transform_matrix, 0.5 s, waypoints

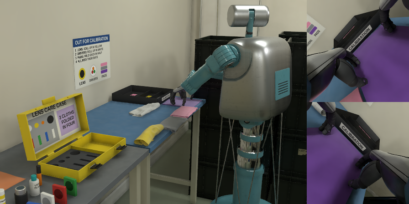R 615 -194 838, 1 0 -100, 92 39 1, 51, tips 15 14 125, 21 80 125, 4 80 126. L 556 -29 837, 1 0 -100, -96 -27 -1, 51, tips 14 -14 124, 21 -80 125, 4 -80 126. Base. Camera -883 1774 1462, 66 -71 -26, -73 -68 1
right matrix: -0.394 0.919 0.011 0.615 0.919 0.394 0.001 -0.194 -0.003 0.011 -1.000 0.838; gripper: 0.051; thumb: 0.015 0.014 0.125; index: 0.021 0.080 0.125; middle: 0.004 0.080 0.126
left matrix: 0.265 -0.964 0.009 0.556 -0.964 -0.265 0.004 -0.029 -0.001 -0.009 -1.000 0.837; gripper: 0.051; thumb: 0.014 -0.014 0.124; index: 0.021 -0.080 0.125; middle: 0.004 -0.080 0.126
base: 0.000 0.000 0.000

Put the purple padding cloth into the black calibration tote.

right matrix: -0.394 0.919 0.010 0.615 0.919 0.394 0.001 -0.194 -0.003 0.010 -1.000 0.836; gripper: 0.036; thumb: 0.016 0.025 0.123; index: 0.021 0.072 0.124; middle: 0.004 0.076 0.124
left matrix: 0.265 -0.964 0.006 0.556 -0.964 -0.265 0.003 -0.029 -0.002 -0.007 -1.000 0.835; gripper: 0.035; thumb: 0.016 -0.026 0.123; index: 0.021 -0.072 0.125; middle: 0.004 -0.075 0.124
